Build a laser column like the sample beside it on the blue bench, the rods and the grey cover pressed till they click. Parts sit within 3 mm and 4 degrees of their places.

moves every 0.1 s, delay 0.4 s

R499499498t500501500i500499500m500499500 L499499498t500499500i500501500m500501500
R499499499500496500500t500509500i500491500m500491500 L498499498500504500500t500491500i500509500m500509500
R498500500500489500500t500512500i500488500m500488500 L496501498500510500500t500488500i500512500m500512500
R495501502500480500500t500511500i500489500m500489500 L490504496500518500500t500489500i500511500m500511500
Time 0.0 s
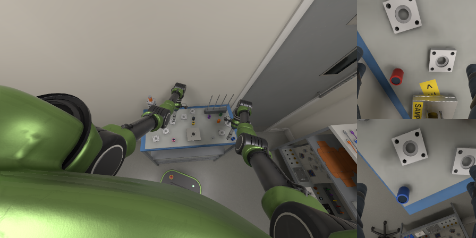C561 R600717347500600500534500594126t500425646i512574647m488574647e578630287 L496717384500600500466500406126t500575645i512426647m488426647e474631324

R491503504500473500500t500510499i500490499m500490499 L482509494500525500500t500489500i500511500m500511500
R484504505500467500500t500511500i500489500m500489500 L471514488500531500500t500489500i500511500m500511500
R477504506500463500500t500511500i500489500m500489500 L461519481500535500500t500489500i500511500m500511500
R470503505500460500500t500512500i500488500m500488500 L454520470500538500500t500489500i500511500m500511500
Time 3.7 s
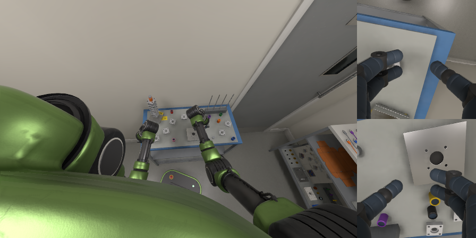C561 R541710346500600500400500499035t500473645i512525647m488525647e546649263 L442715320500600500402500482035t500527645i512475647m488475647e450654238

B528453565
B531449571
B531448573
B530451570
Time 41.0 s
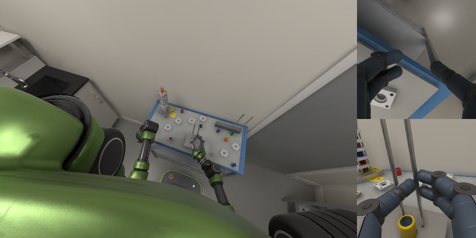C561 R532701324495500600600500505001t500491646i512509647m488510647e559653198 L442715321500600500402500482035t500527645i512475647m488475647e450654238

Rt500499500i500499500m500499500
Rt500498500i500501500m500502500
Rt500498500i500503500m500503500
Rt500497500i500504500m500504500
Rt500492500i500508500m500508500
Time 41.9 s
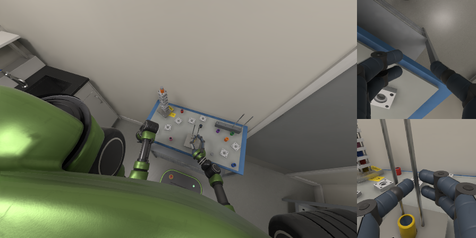C561 R532701325495500600600500505009t500487646i512512647m488513647e559653198 L442715321500600500402500482035t500527645i512475647m488475647e450654238

Rm500501500
hold
R500493500
R500479500
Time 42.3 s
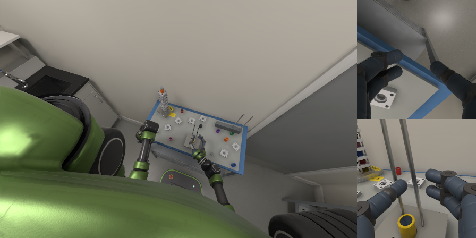C561 R532701324495500600600500505023t500479646i512520647m488519647e559653198 L442715321500600500402500482035t500527645i512475647m488475647e450654238

R500464500
R500450499
R500442499
R500437499
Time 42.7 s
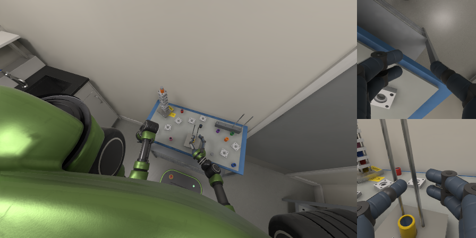C561 R532700325495500600600500505024t500479646i512520647m488520647e559653198 L442715321500600500402500482035t500527645i512475647m488475647e450654238

R500436499501500500500
R500437499
R500442499
R500448500
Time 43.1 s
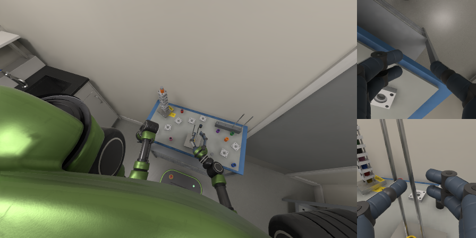C561 R532685325495501600600500505024t500479646i512520647m488520647e560651192 L442715321500600500402500482035t500527645i512475647m488475647e450654238

R500457500
R500465500
R500475500
hold
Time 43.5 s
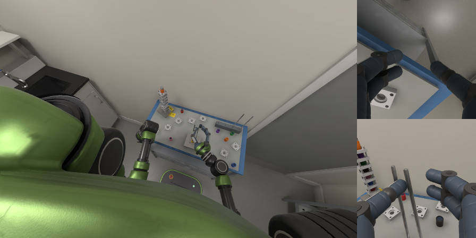C561 R532665325495500600600500505024t500479646i512520647m488520647e560649186 L442715321500600500402500482035t500527645i512475647m488475647e450654238

R500494499
hold
hold
hold
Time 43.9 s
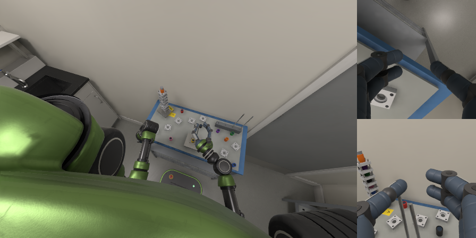C561 R532654325495500600600500505024t500479646i512520647m488520647e561648184 L442715321500600500402500482035t500527645i512475647m488475647e450654238

R490500503
R480500506
R471500509
R469500509
R473504508
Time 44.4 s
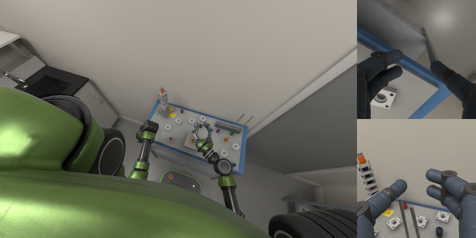C561 R532653325495500600600500505024t500479646i512520647m488520647e561648184 L442715321500600500402500482035t500527645i512475647m488475647e450654238

R479509505
R488511503
R495511501
R502507501
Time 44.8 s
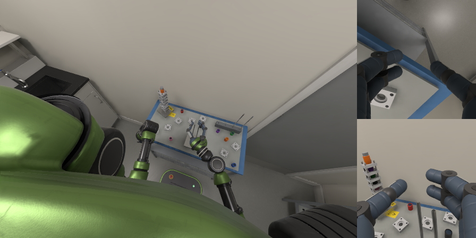C561 R524653327496500600600500504024t500479646i512520647m488520647e566649188 L442715321500600500402500482035t500527645i512475647m488475647e450654238

R506504502
R509503503
R510504504
R508508503
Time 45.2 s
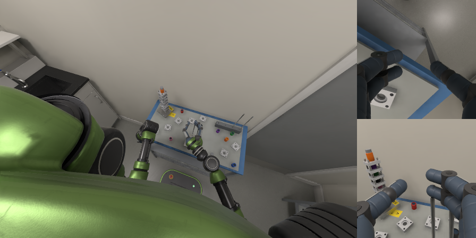C561 R520656329496500600600500504024t500479646i512520647m488520647e568651192 L442715321500600500402500482035t500527645i512475647m488475647e450654238

R505511502
hold
R502508500
R502501501
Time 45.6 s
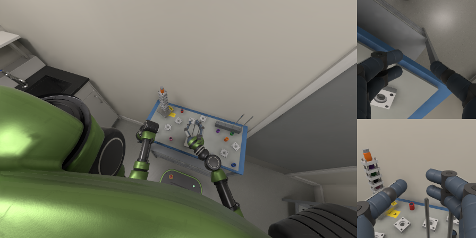C561 R522657330495500600600499505024t500479646i512520647m488520647e567651193 L442715321500600500402500482035t500527645i512475647m488475647e450654239

R504493501
R508487501
R512484501m500503501
R510487500m500502500
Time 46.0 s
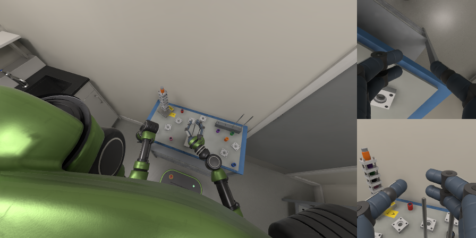C561 R523657331496499600600498504023t500479646i512520647m488519646e566651193 L442715321500600500402500482035t500527645i512475647m488475647e450654239

Rm500501500
Rm500499500
R500498499m500499500
hold
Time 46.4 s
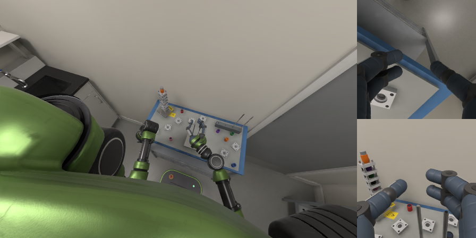C561 R525654330495500600600500505024t500479646i512520647m488520647e565651191 L442715321500600500402500482035t500527645i512475647m488475647e450654238

hold
R513499505
R526498510
R543499515500505500500
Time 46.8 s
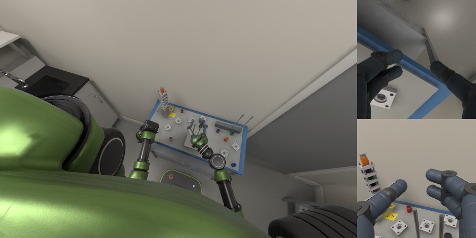C561 R526653330495500600600500505024t500479646i512520647m488520647e564651191 L442715321500600500402500482035t500527645i512475647m488475647e450654238

R555503517500509500500
R564511517500515500500
R570520516500518500500
R570531512500520500500
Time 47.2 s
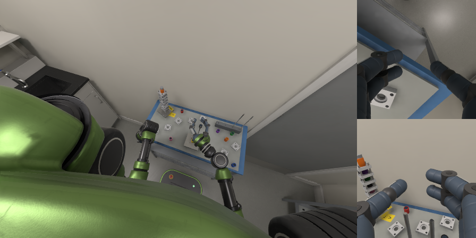C561 R529652332495500600600500505024t500479646i512520647m488520647e561651191 L442715321500600500402500482035t500527645i512475647m488475647e450654238

R567540509500520500500
R562549506500519500500
R559555504500518500500
R555560503499516500500
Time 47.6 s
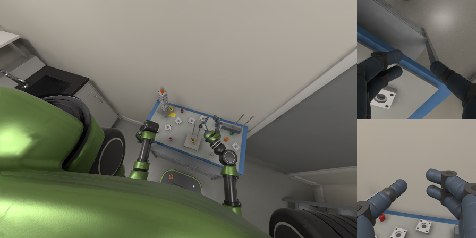C561 R551656338511500599599500489024t500479646i512520647m488520647e554652195 L442715321500600500402500482035t500527645i512475647m488475647e450654238

R553561502499515500500
R550560501499513500500
R548557500500511500500
R543551500500509500500
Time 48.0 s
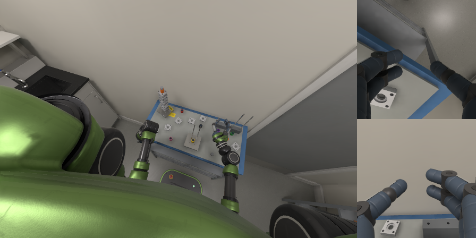C561 R570669340528499596596500472024t500479646i512520647m488520647e550654200 L442715321500600500402500482035t500527645i512475647m488475647e450654238

R537544499500507500500
R530535499499506500500
R523527498
R514517498499503500500
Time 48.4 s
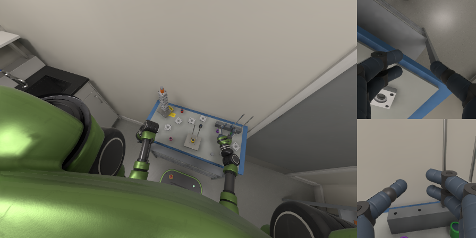C561 R589691341543500590590500457024t500479646i512520647m488520647e550656209 L442715321500600500402500482035t500527645i512475647m488475647e450654238

hold
hold
hold
hold
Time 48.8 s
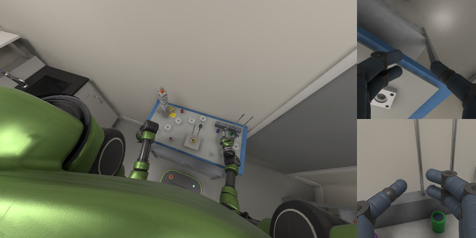C561 R599703341549500587587500451024t500479646i512520647m488520647e553657218 L442715321500600500402500482035t500527645i512475647m488475647e450654238

R504499507
R508499514
R511499519
R512500518
R510499516
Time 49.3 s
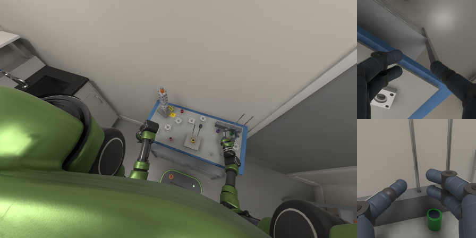C561 R600704341550500587587500450024t500479646i512520647m488520647e553657220 L442715321500600500402500482035t500527645i512475647m488475647e450654238

R509499513501500501500
R505499509
hold
R500499501500500500500
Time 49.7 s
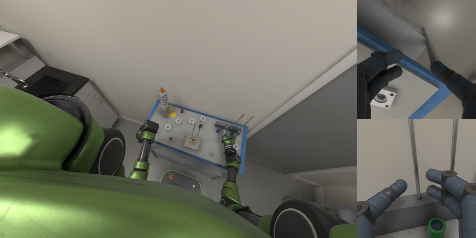C561 R602704346550500587587500450024t500479646i512520647m488520647e556657225 L442715321500600500402500482035t500527645i512475647m488475647e450654238

hold
hold
hold
hold
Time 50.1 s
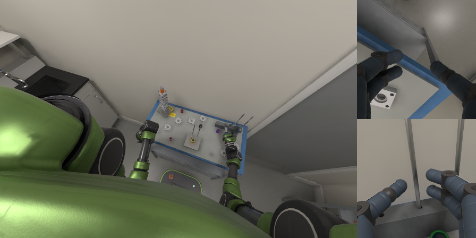C561 R605704350550500587587501450024t500479646i512520647m488520647e558657229 L442715321500600500402500482035t500527645i512475647m488475647e450654238

hold
R500500498
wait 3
Rt500505500i500495500m500496500
Rt500506500i500494500m500495500
Rt500506500i500494500m500495500
Rt500506500i500494500m500495500
Rt500506500i500494500m500495500
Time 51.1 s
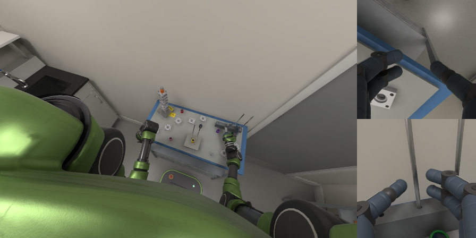C561 R605704349550500587587501450024t500479646i512520647m488520647e558657229 L442715321500600500402500482035t500527645i512475647m488475647e450654238

Rt500506500i500494500m500495500
Rt500506500i500494500m500495500
Rt500501499i500498499m500494499
Rt500503498i500497498m500498499
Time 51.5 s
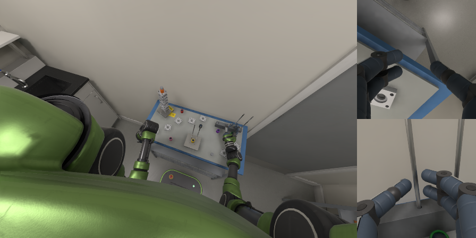C561 R605704349550500587587501450012t500486646i512514647m488515647e558657229 L442715321500600500402500482035t500527645i512475647m488475647e450654238

Rt500506497i500494497m500497498
Rt500510496i500493497m500495497
Rt500511496i500492497m500494497
Rt500510496
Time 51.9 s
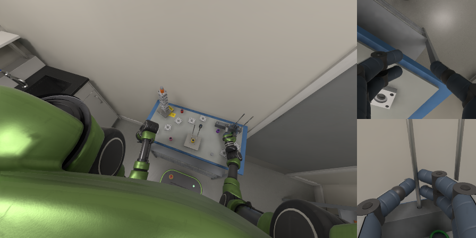C561 R605704349550500587587501450003t500490647i512510648m488510647e558657229 L442715321500600500402500482035t500527645i512475647m488475647e450654238

Rm500493498
Ri500491497
hold
hold
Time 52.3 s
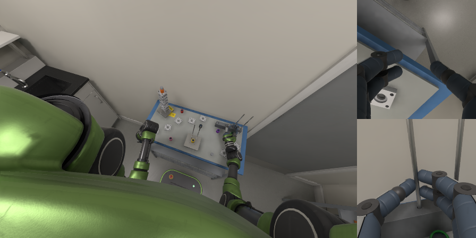C561 R605704349550500587587501450002t500491645i512509647m488510646e558657229 L442715321500600500402500482035t500527645i512475647m488475647e450654238

R499490499
R499482499
R499475499
R500474499
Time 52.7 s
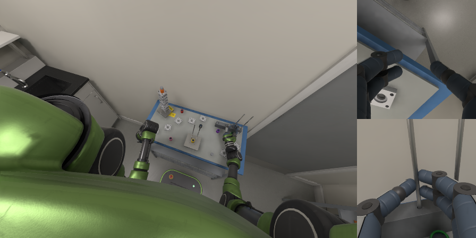C561 R605704350550500587587501450001t500492645i512510647m488510647e558657229 L442715321500600500402500482035t500527645i512475647m488475647e450654238

R500481499
hold
hold
R500498499
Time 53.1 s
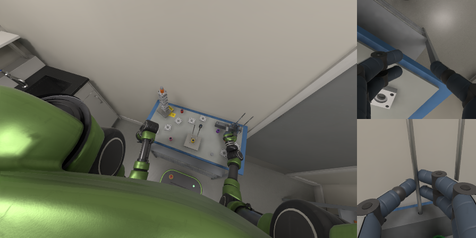C561 R605700349550500587587500450001t500492645i512509647m488510647e557657226 L442715321500600500402500482035t500527645i512475647m488475647e450654238

hold
hold
R500489499
R498479498500499500500
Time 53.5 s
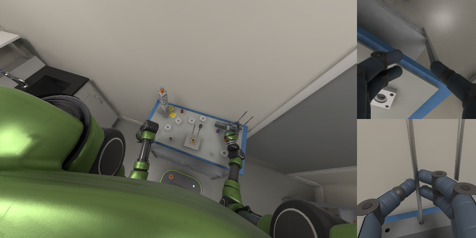C561 R605696350550500587587501450001t500492645i512509647m488510647e556657224 L442715321500600500402500482035t500527645i512475647m488475647e450654238

R491472497500496500500
R481471495500493500500
R468469493500490500500
R457467492500488499500
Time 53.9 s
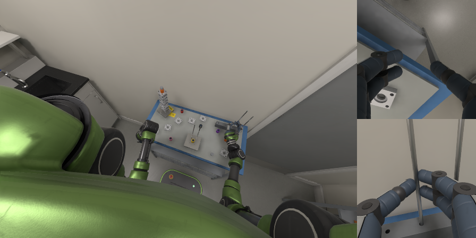C561 R605694350550500587587501450001t500492645i512509647m488510647e556657224 L442715321500600500402500482035t500527645i512475647m488475647e450654238

R448464491500487499500
R443462491501487500500
R441461492501488500500
R441460492501488500500
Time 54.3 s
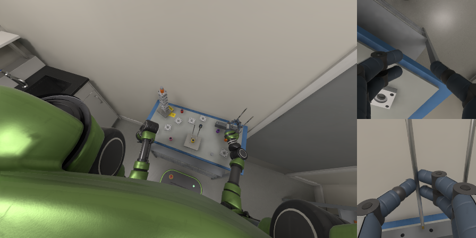C561 R598685348543501590590501457001t500492645i512509647m488510647e553657219 L442715321500600500402500482035t500527645i512475647m488475647e450654238

R441460492500489500500t500508496m500492496
R440461492500489500500
R439462491500489500500
R439463490501489500500
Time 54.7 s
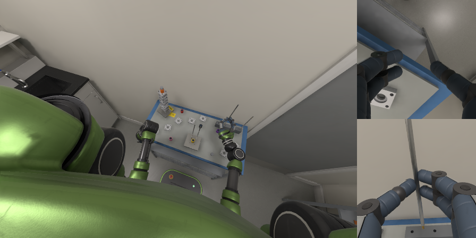C561 R580673346530500595595500470001t500492645i512509647m488510647e550656210 L442715321500600500402500482035t500527645i512475647m488475647e450654238

R438465488501488500500
R437468486501488500500
R436473484500488500500
R436478481500487500500
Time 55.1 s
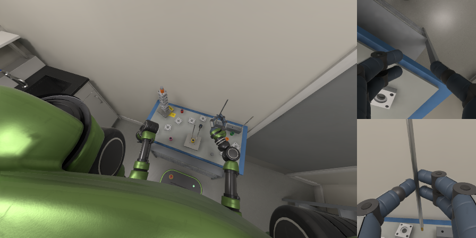C561 R560661344519501598598500481001t500491645i512509647m488509646e552654201 L442715321500600500402500482035t500527645i512475647m488475647e450654238

R436488476500487500500
R438497473501487500500
R444511471501487500500
R452523470501487500500
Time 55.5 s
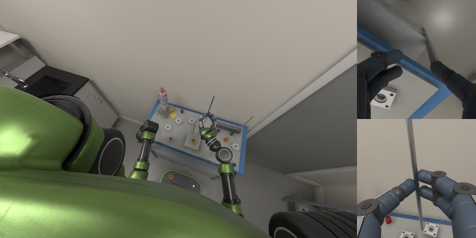C561 R539651339506501600600500494001t500491645i512509647m488509646e557653197 L442715321500600500402500482035t500527645i512475647m488475647e450654238

R464537472500488500500
R475548474500489499500
R488558477500489499500
R500563481500490500500
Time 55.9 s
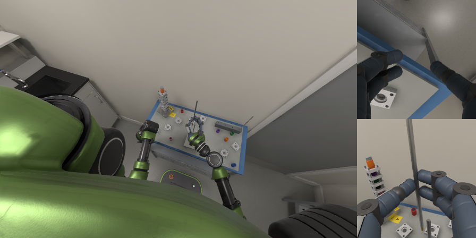C561 R519650331492500600600500508001t500491645i512509647m488509646e565652194 L442715321500600500402500482035t500527645i512475647m488475647e450654238

R511565486500492500500
R518564490500493500500
R521558494500495500500
R522551497500496500500
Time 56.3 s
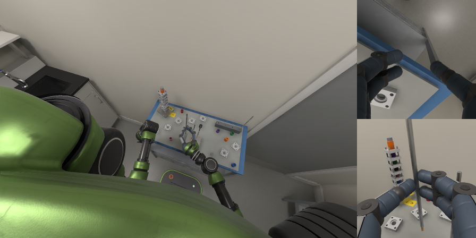C561 R511664323481500598598500519001t500491645i512509647m488509646e569650192 L442715321500600500402500482035t500527645i512475647m488475647e450654238

R520541499500497500500
R517531500
R511519500499498500500
hold
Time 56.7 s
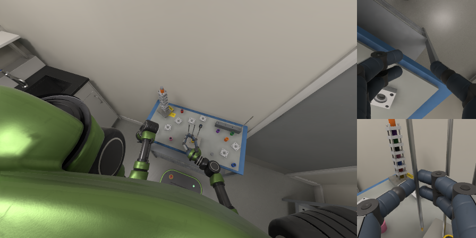C561 R515684320472500596596500528001t500491645i512509647m488509646e563651193 L442715321500600500402500482035t500527645i512475647m488475647e450654238

hold
hold
hold
R500501500
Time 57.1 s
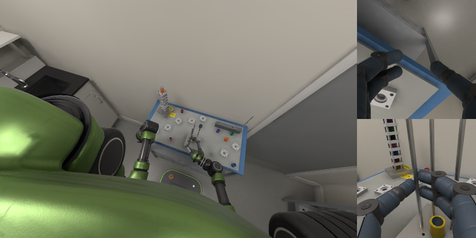C561 R521696319469500595595500531001t500491645i512509647m488509646e558653197 L442715321500600500402500482035t500527645i512475647m488475647e450654238

R499504500
R499506501
R500508500t500508498i500491496
R500508500
R500508499
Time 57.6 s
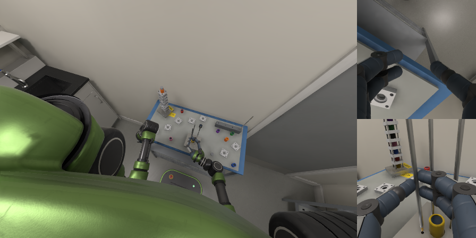C561 R522697320469500595595500531001t500491645i512509647m488509646e557653198 L442715321500600500402500482035t500527645i512475647m488475647e450654238

R500506500
R500504500
hold
R500501499
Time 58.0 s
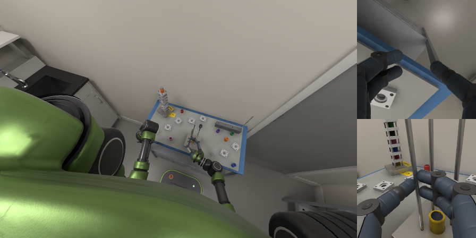C561 R522700320469500595595500531001t500491646i512509647m488509646e557654199 L442715321500600500402500482035t500527645i512475647m488475647e450654238

Rt500509496m500494498
hold
hold
Rt500504498i500496498m500497499
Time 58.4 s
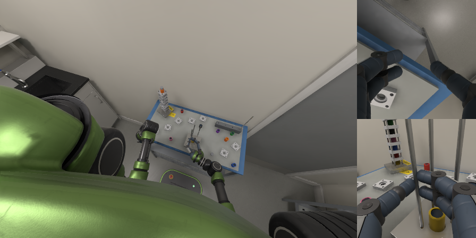C561 R521701320469500595595500531001t500491646i512509647m488509646e557654200 L442715321500600500402500482035t500527645i512475647m488475647e450654238

Rt500499500i500499500m500499500
Rt500498500i500501500m500501500
Rt500497500i500503500m500503500
Rt500497500i500504500m500504500
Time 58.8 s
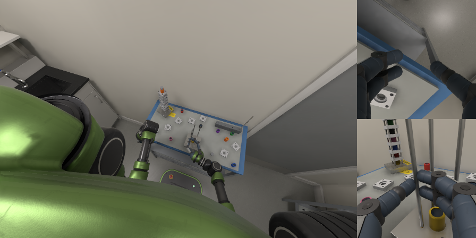C561 R521701320469501595595500531001t500491646i512509647m488510646e557654200 L442715321500600500402500482035t500527645i512475647m488475647e450654238

Rt500492500i500507500m500508500
Rt500491500i500509500m500509500
Rt500493499m500506500
hold
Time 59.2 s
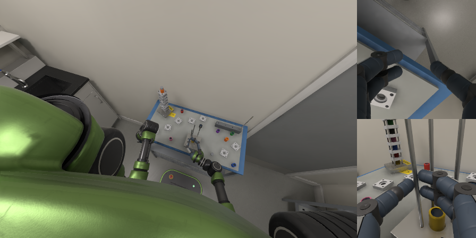C561 R521701320469501595595500531006t500488646i512511647m488512647e557654200 L442715321500600500402500482035t500527645i512475647m488475647e450654238

hold
R500492500
R500479500i500500499
R500463499
